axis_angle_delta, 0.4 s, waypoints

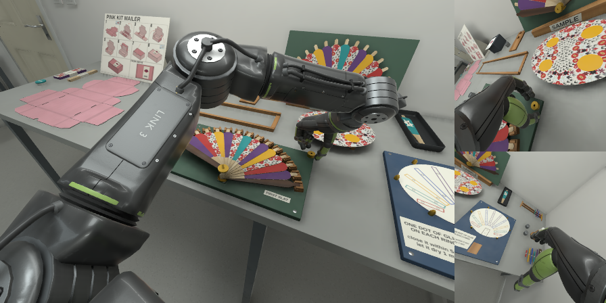R 440 -387 1162, 0 0 -100, 100 0 0, 96, tips 15 -12 123, 21 106 124, 4 106 125, -13 107 122, -28 104 102. L 578 109 896, 0 0 -100, -58 -82 0, 34, tips 15 -22 125, 23 -71 125, 6 -72 125, -10 -40 66, -22 -39 60. Base. Head 35 40. Camera 91 47 1251, 63 45 -64, 58 -82 0

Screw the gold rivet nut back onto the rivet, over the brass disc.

right position: 0.0 0.0 0.0
left position: 0.0 0.0 -0.8; rotation: -0.94 -0.34 0.08 0.1; gripper: 3.4; thumb: 0.0 0.0 0.0; index: 0.0 0.0 0.0; middle: 0.0 0.0 0.0; ring: 0.0 0.0 0.0; little: 0.0 0.0 0.0
base: 0.0 0.0 0.0
